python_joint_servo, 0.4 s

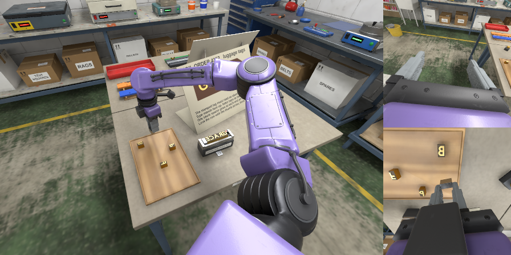R joints 119 57 54 91 -47 -93 -20, 542 -343 956, 1 1 -100, 97 -25 1, 24. L joints 148 113 77 141 -68 -76 -149, 422 334 1235, 89 -29 -34, -35 -93 -12, 94. Torso joints 740. Base. Head -50 46. Camera 103 -61 1457, 45 -54 -71, -77 -64 0
right.servo_j([2.070, 0.987, 0.936, 1.593, -0.817, -1.618, -0.345])
right.gripper.move(0.024)
left.servo_j([2.585, 1.978, 1.341, 2.457, -1.188, -1.330, -2.597])
left.gripper.move(0.094)
torso.move(0.740)
base.move(0.000, 0.000, 0.000)
head.move(-0.872, 0.794)

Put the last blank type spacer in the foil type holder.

right.servo_j([2.337, 1.363, 0.868, 1.856, -0.793, -1.924, -0.182])
right.gripper.move(0.000)
